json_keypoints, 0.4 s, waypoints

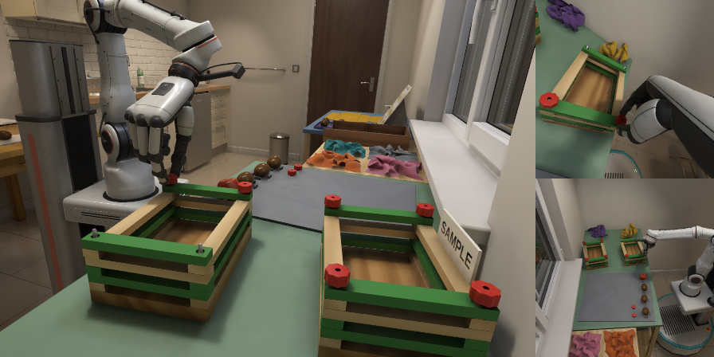R 368 -311 131, 0 -1 -100, -26 -97 1, 8, tips 16 46 177, 25 88 178, 9 63 99, -14 59 88, -31 58 79. Base. Camera 689 -908 347, -18 93 -32, 98 20 4
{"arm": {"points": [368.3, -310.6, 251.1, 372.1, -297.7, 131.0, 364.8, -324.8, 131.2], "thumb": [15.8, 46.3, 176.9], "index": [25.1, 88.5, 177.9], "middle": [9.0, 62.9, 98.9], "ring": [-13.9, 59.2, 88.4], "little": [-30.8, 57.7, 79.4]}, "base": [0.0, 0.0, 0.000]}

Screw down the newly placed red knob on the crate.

{"arm": {"points": [368.6, -310.5, 251.3, 373.2, -294.8, 131.2, 364.4, -327.5, 131.4], "thumb": [21.5, 42.2, 176.9], "index": [22.1, 94.4, 177.9], "middle": [9.0, 62.8, 98.1], "ring": [-13.9, 59.2, 88.6], "little": [-29.9, 57.8, 78.5]}, "base": [0.0, -0.1, 0.000]}
